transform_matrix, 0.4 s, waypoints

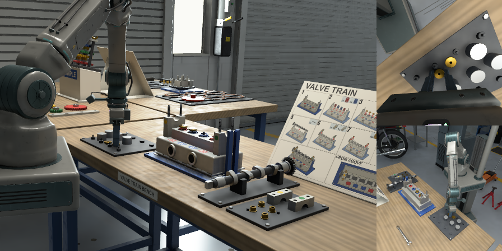R 357 407 844, -1 0 -100, 19 98 0, 25. Base. Camera 50 -1123 1244, 34 92 -21, 94 -34 4
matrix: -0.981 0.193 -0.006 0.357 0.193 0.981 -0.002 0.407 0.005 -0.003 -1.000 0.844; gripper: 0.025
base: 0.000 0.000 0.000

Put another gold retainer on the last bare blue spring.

matrix: -0.979 0.206 -0.006 0.359 0.206 0.979 -0.002 0.403 0.005 -0.003 -1.000 0.886; gripper: 0.000
